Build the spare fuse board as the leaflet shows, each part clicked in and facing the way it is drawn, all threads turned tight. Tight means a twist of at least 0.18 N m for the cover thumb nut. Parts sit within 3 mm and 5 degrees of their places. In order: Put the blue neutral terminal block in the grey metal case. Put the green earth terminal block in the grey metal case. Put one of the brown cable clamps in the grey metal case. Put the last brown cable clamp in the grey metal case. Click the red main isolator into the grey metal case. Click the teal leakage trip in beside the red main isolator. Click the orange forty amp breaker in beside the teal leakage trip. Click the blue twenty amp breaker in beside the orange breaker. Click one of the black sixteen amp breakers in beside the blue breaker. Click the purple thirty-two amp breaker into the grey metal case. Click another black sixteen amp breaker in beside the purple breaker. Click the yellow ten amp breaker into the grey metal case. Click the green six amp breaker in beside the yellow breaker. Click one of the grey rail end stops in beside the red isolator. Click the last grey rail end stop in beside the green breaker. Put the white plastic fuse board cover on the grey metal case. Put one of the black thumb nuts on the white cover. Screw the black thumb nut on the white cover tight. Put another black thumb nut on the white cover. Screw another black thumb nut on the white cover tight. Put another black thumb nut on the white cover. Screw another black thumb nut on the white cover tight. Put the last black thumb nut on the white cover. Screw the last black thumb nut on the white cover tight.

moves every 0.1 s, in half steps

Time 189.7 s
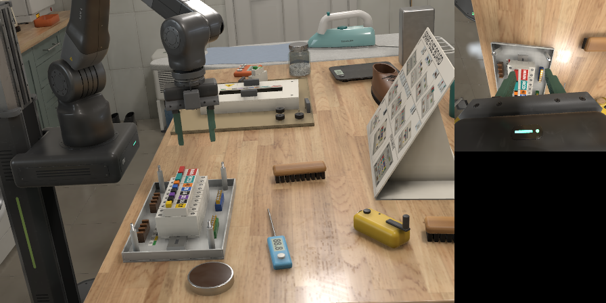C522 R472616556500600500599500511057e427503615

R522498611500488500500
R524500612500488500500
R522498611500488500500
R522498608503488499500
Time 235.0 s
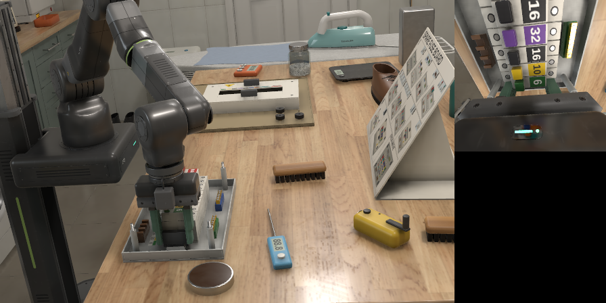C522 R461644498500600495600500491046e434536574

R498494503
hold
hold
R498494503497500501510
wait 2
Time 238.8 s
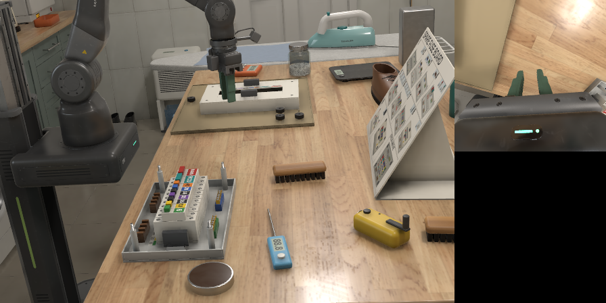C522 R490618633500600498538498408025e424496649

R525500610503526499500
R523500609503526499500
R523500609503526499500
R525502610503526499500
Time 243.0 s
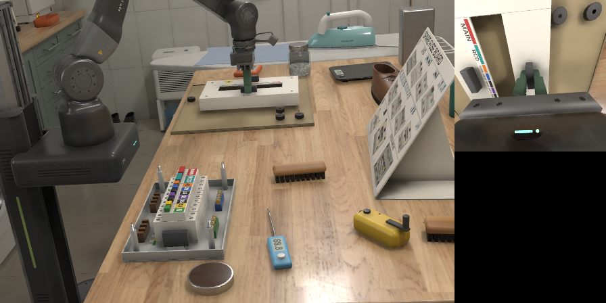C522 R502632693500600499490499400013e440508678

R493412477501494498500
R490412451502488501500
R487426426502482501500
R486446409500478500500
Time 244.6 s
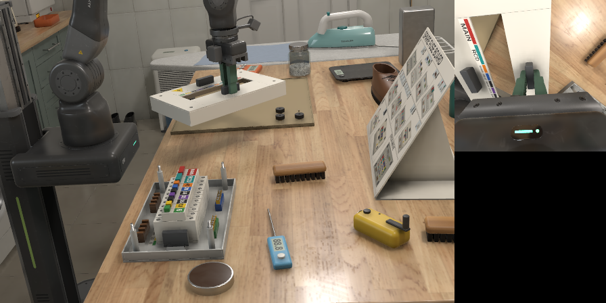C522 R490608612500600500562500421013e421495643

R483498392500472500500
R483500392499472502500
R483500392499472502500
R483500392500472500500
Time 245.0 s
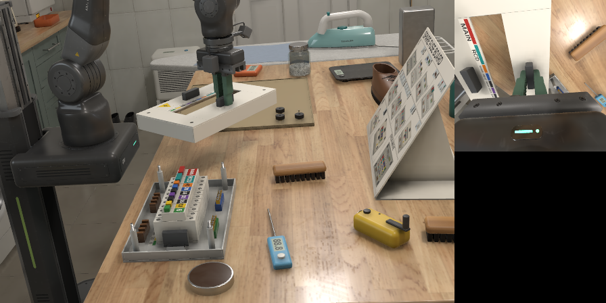C522 R487608589500600500577500437013e424497635

R483498392500472500500
R483498392500472500500
R482500394499472502500
R482502394499472502500
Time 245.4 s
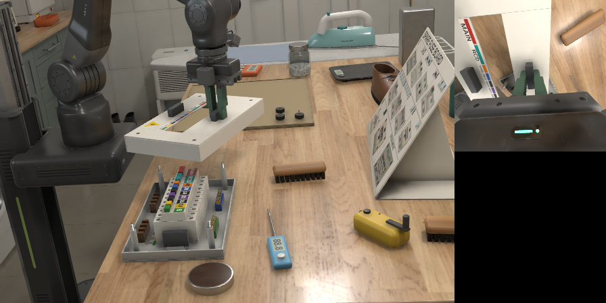C522 R484609566500600500589501455013e428501623

R482502394500472500500
R482502394500472500500
R482504394497474501500
R481508396497474501500
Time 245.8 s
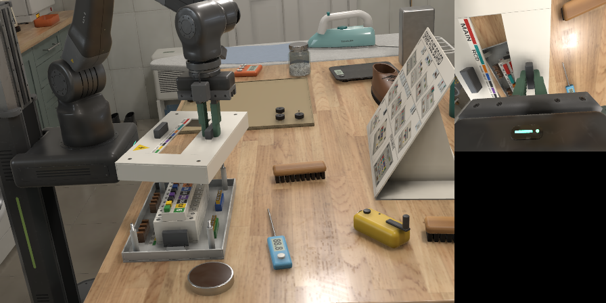C522 R480610542500600500597500475013e431507610

R483512399500472500500
R484522412500476500500
R487530430499482502500
R491540461499490502500
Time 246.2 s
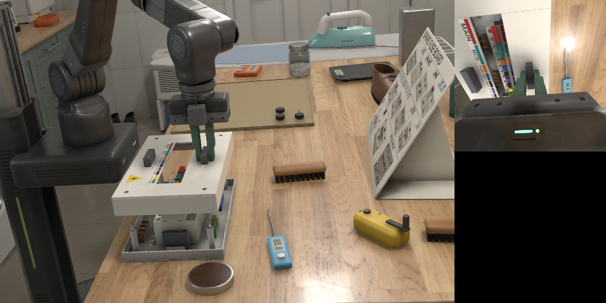C522 R477616524500600500600500491013e434516597

R496546488
R498544503
R500534504
R498518503
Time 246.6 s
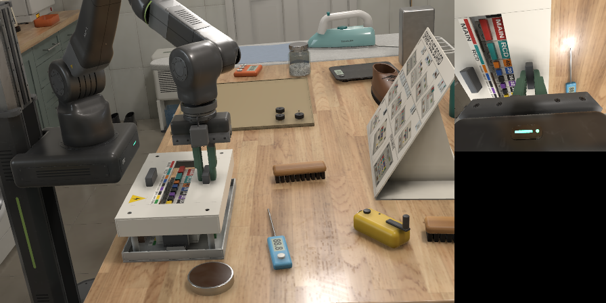C522 R477625524500600500600500491013e437520594

hold
hold
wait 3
R500496504
R498496506
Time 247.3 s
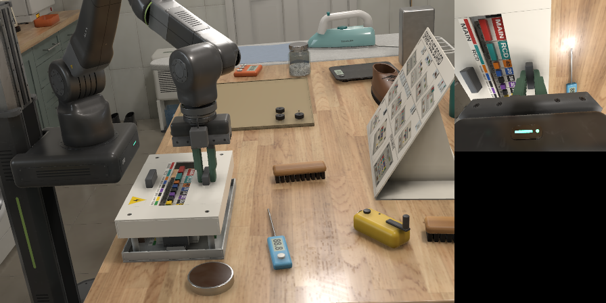C522 R477625524500600500600500491013e437520593

hold
R498496503
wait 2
R499504502
R498510499
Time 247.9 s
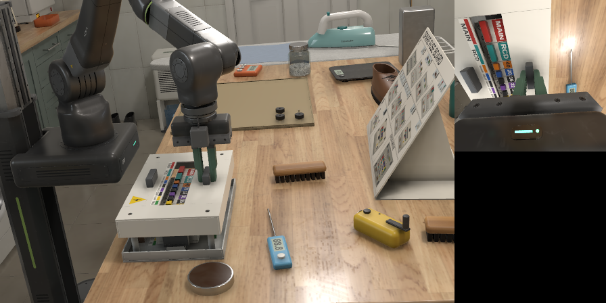C522 R478626524500600500600500491013e437520594

R498514499
R497514501
R498514503
R498514503
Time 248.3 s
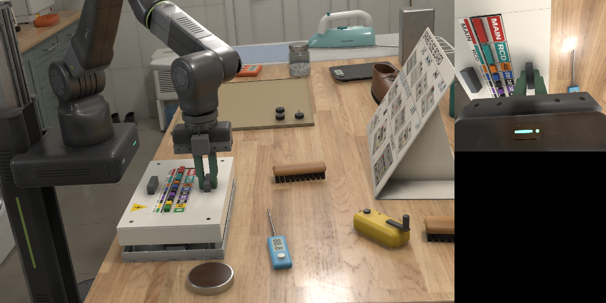C522 R477630524500600500600500491013e438522592

R499512502
R499508502
R498506503
R496506502
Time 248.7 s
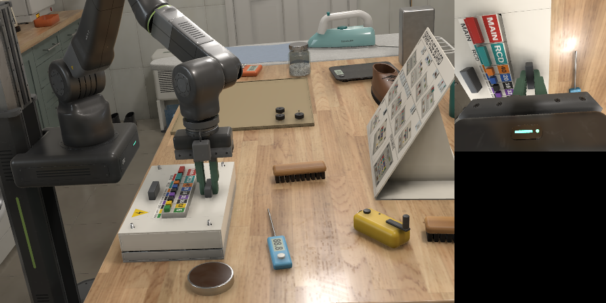C522 R478632524500600500600500491013e439523591

hold
hold
hold
R499502502500498500510
R499502502500498500507
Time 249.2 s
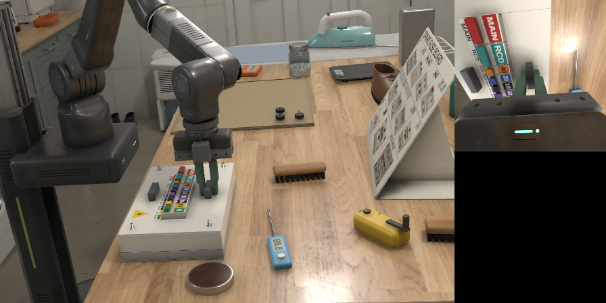C522 R478633524500600500600500492013e439523591

R498502503500500500500
R498502503
hold
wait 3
R498486503
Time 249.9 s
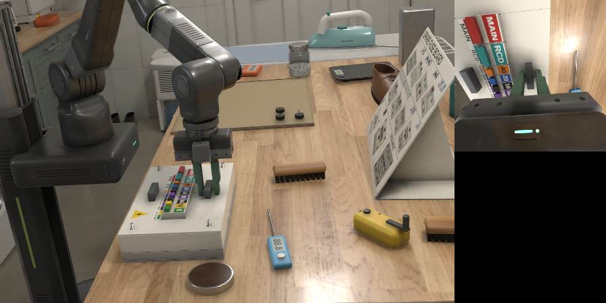C522 R478633524500600500600500492020e439523591

R498468503
R500446504
R503438511500500500519
R514446537500498500500
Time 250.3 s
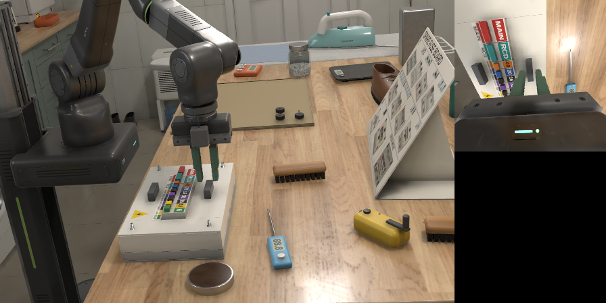C522 R478624525500600500600500492020e437519594

R528458565500496500500
R537472587500494500500
R541482597500494500500
R542488602500494500500
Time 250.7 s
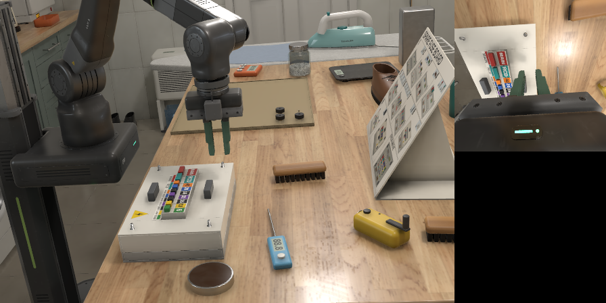C522 R485617541500600500600500495020e437512606

R542490602500494500500
R543494600500494500500
R545496601501494498500
R545496601501494498500
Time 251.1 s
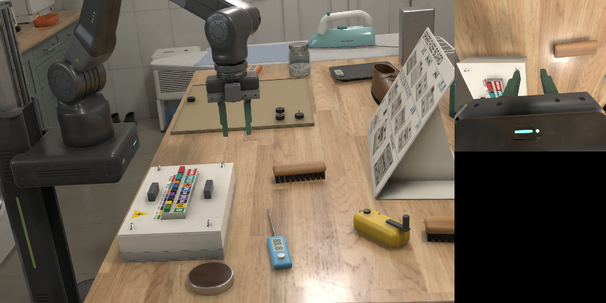C522 R495616563500600500600500500039e438508618

R542496602500494500500
R542498602500494500500
R542498602501494498500
R543498600503494499500
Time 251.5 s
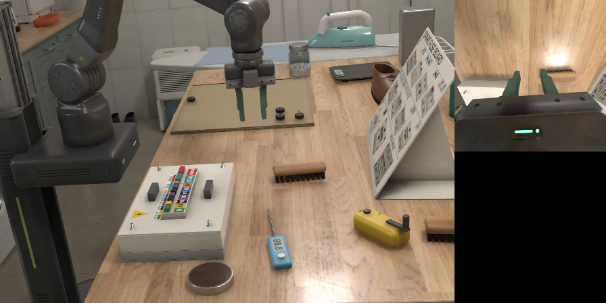C522 R505616585500600499600500504039e440506628

R543498600502494501500
R545498601500494500500
R544498603500494500500
R542500602501494498500
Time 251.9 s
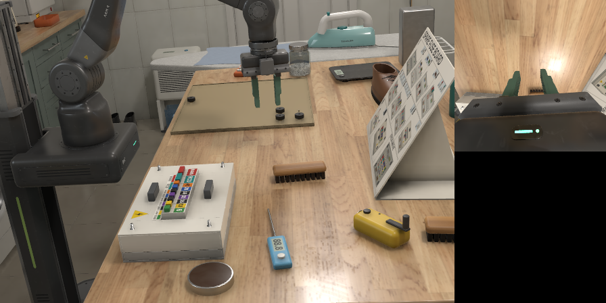C522 R514616607499600499600501509039e443506638

R543502600501494498500
R544504599501494498500
R544506599500494500500
R541510599500494500500
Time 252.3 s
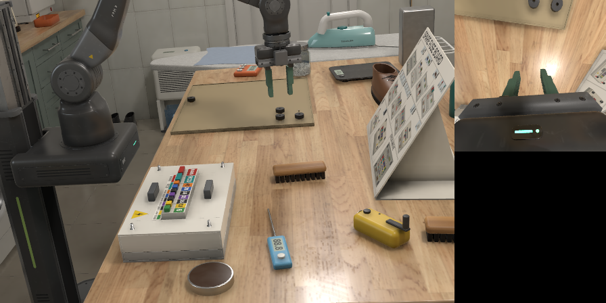C522 R524617628500600499599500513039e448508648

R541516599503494499500
R542524595503494499500
R541534592500494500500
R536550582500496500500
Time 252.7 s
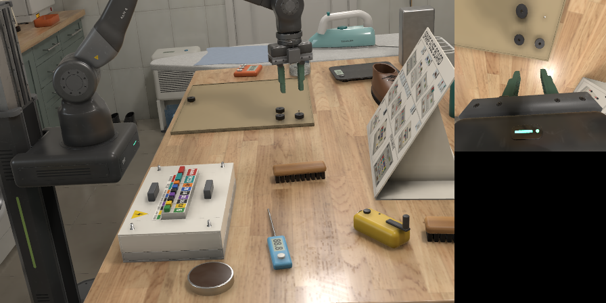C522 R533622649499600500598501518039e455514657

R527562566501496498500
R516556538
R505542515
R499520502
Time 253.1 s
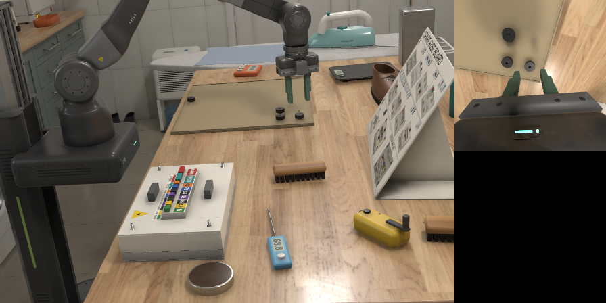C522 R537634659500600500598500520039e462521663

hold
R498498499
hold
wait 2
R497498498
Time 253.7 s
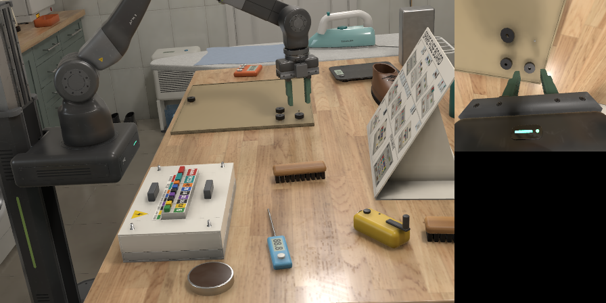C522 R537635659500600500598500520039e462521663

R498498496
hold
hold
hold
R497510498
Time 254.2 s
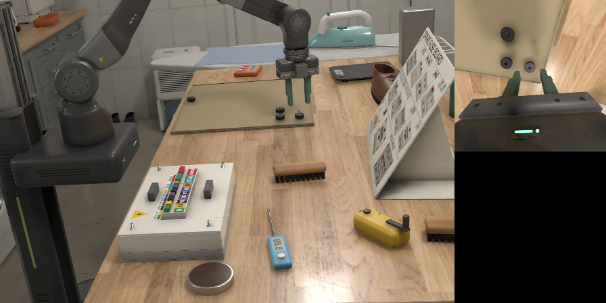C522 R537635659500600500598500520039e462521662

R496522500
R496536500
R498540499
R498536499
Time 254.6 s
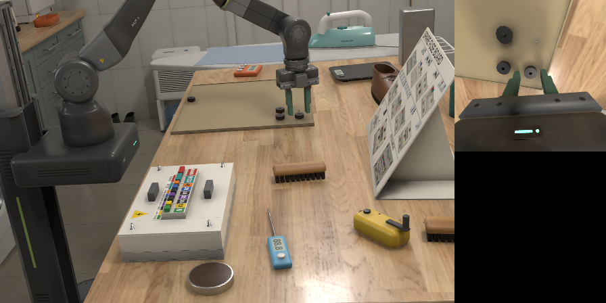C522 R537643659500600500598500520039e465524663

R498524499
R497512501
hold
hold
R498498499500500500461
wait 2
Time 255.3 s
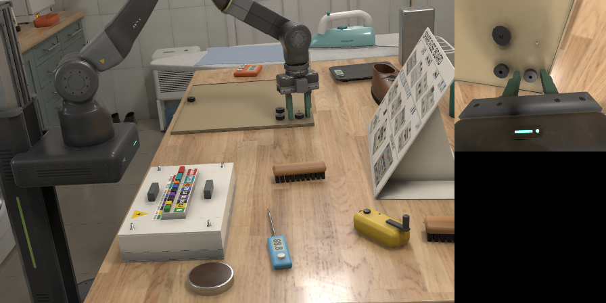C522 R537646659500600500598500520039e467526663

hold
hold
hold
hold
hold
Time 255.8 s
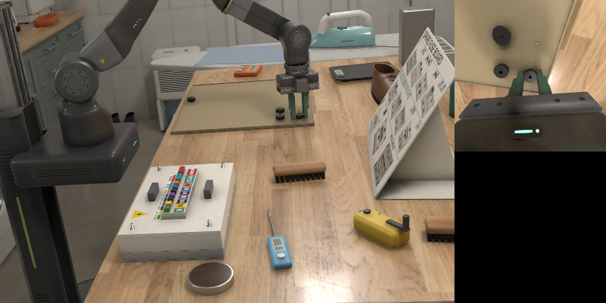C522 R537646659500600500598500520024e467526663

R498482499
R498462499
R495434492
R491414480
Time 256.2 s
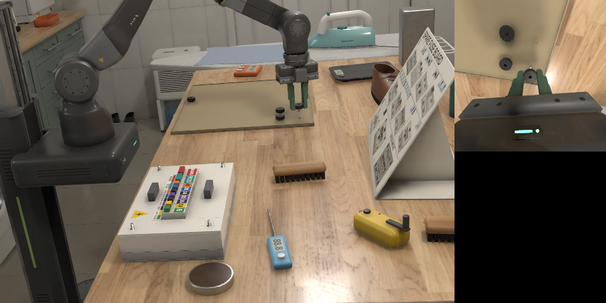C522 R537636658500600500598500520024e463522662

R483410459500498500500
R476420437
R470438417500498500500
R464454407500496500500
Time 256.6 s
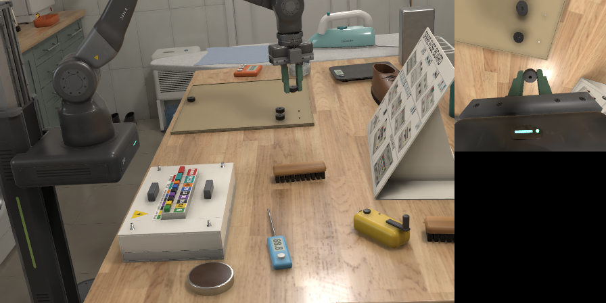C522 R532620643500600500598500521024e454513655

R461468400
R462474398499498502500
R462482398499496502500
R462488398
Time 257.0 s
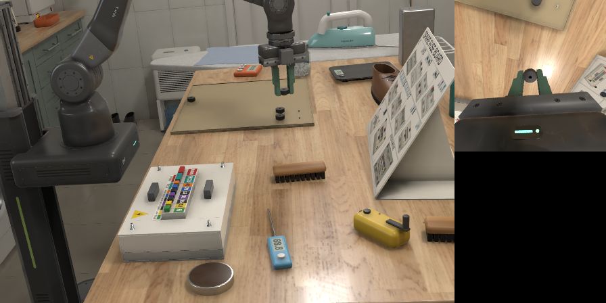C522 R524615621500600500597500524024e448509645

R461494397500498500500
R461496397500498500500
R461498397498496499500
R461498397
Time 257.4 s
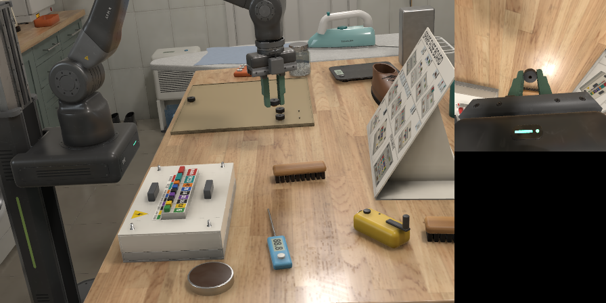C522 R516615599500600500597500526024e445508635

R461498397499496502500
R462498398
R462500398498498499500
R461498397498498499500
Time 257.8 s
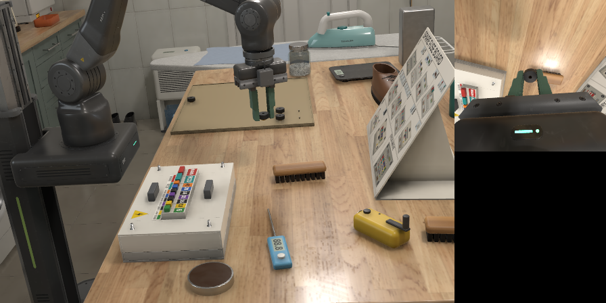C522 R508615576500600500596500528024e444509625

R461498397498496499500
R462498398500496500500
R462498398
R462498398499498502500
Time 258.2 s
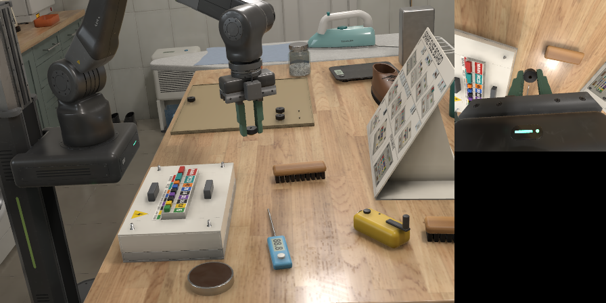C522 R500615553500600501595500530024e443512613

R461500400497496501500
R461498400498496499500
R461498400
R462500398500498500500
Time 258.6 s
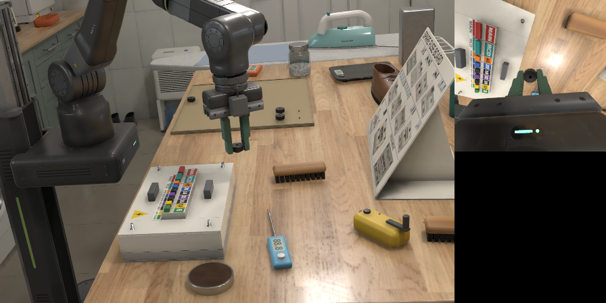C522 R493615531500600501595500532024e442518601

R461502400500496500500
R461502400498496499500
R461504400497496501500
R461508400
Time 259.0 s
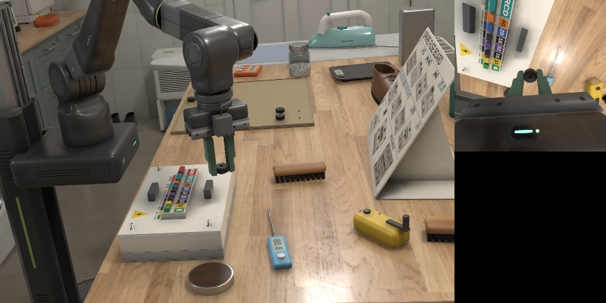C522 R485616509499600500594500535024e441528587

R462514403500498500500
R467520410498498499500
R476524437498498499500
R485522467
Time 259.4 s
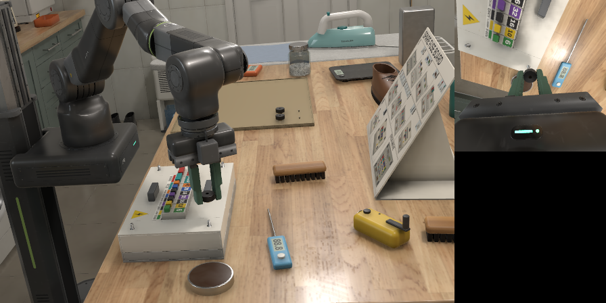C522 R479621492500600501593500536024e440541575

R493512489
hold
hold
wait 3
R498498506
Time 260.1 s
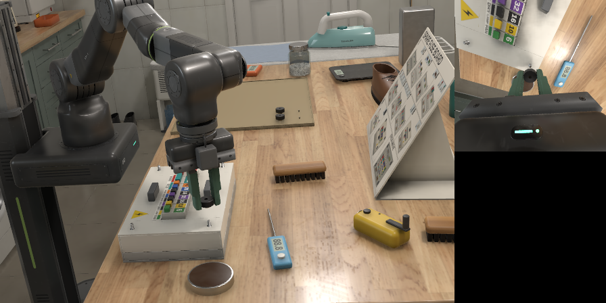C522 R479622491500600500593500536024e440543573

hold
hold
hold
R499512502
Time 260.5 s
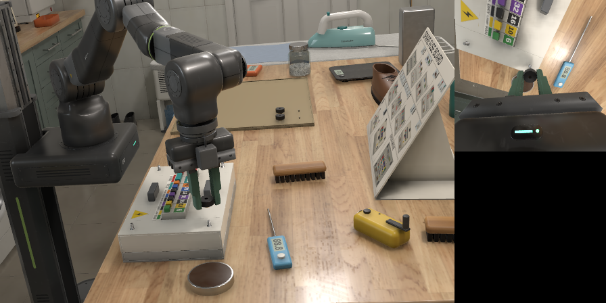C522 R479623491500600500593500536024e440542574

R497524501
R497530501
R497528501
R498522503
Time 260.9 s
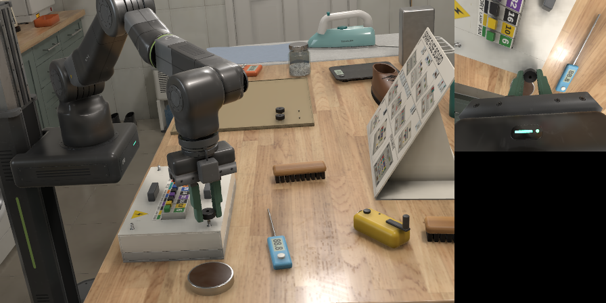C522 R478629491500600500593500536024e441544573

R498516503
R499512502
R499510502
hold
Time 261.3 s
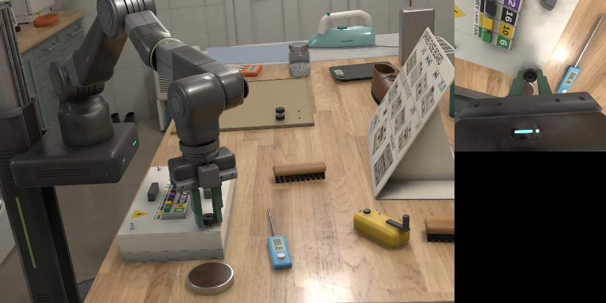C522 R478631491500600500593500536024e441545572

hold
R499504502500544500500
R499504502500586500500
R499504502500604500500
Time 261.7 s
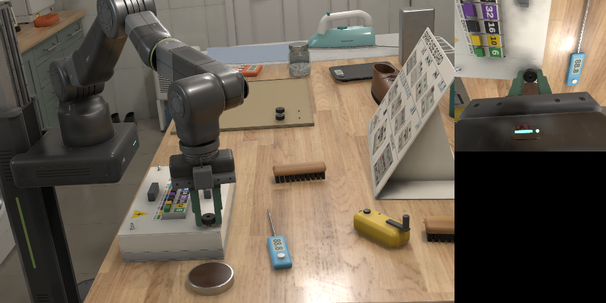C522 R478631491500600500600500497024e441546572

R499504502500606500500
R499504502500608500500
R499504502500608500500
R499504502500606500500
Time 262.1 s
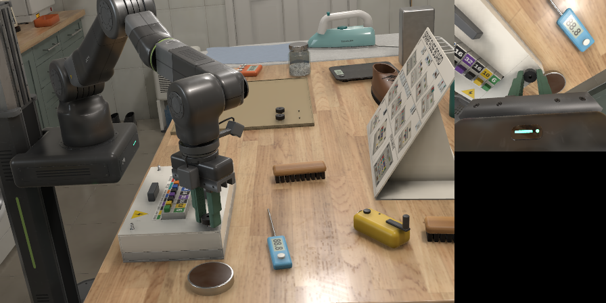C522 R478631491500600500568500427024e441546572

R499504502500606500500
R499504502500606500500
R500504500500608500500
R500504500500608500500
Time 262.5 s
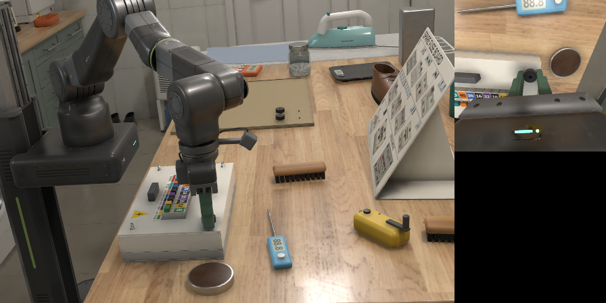C522 R478631492500600500497500400024e441546572

R500504500498606499500
R500504500498606499500
R500504500500608500500
R500504500500608500500
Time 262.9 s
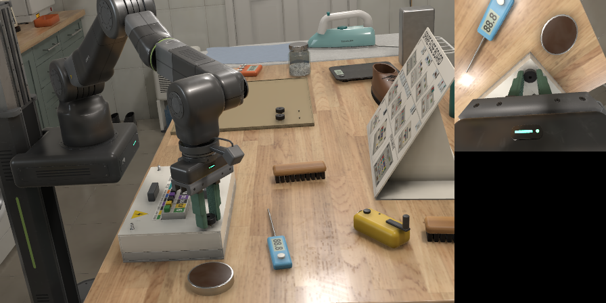C522 R478632492500600500427500432024e441546572

R500504500500606500500
R500504500500606500500
R498504499500606500500
R498504499500608500500
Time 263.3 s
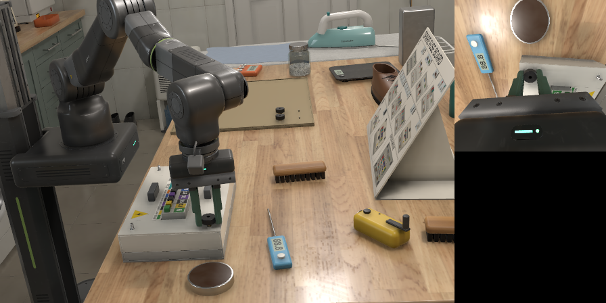C522 R478632492500600501400500503024e441546572

R498504499500608500500
R498504499500606500500
R498504499499606502500
R498504499499608502500
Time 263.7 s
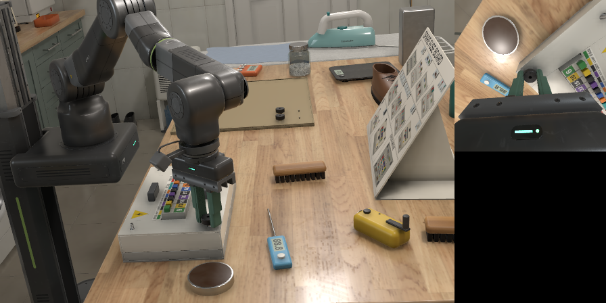C522 R478632492500600500431500573024e441546572

R498504499500608500500
R497502501500606500500
R497502501500606500500
R497502501500608500500
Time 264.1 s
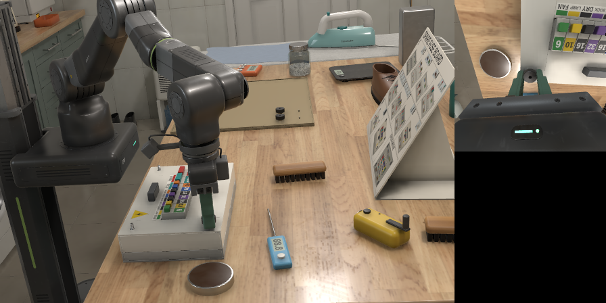C522 R479632492500600500503500600024e441545572

R497502501500600500500
R497502501500564500500
hold
hold
